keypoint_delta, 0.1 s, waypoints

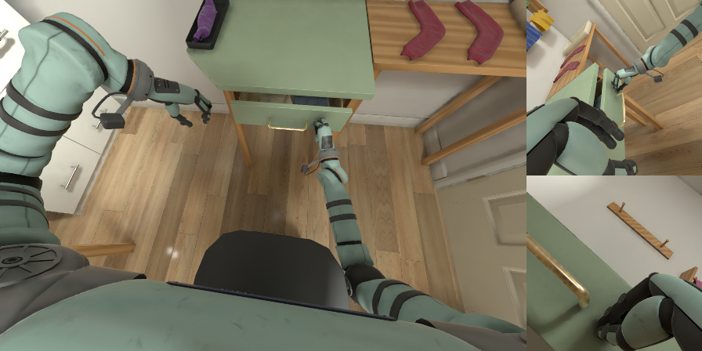R 169 528 378, -7 47 88, -3 -88 46, 0, tips 13 33 104, 18 40 105, 4 38 103. L -169 338 259, 0 100 0, -93 0 -36, 24, tips 13 -21 104, 18 -58 105, 3 -58 105. Base. Camera 1203, -3 94 34, 100 4 0

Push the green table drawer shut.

R502506523503494505503493504t500504498i500500500m499502501 L501500501499500499499500498t500500500i500499500m500501500 B500500500
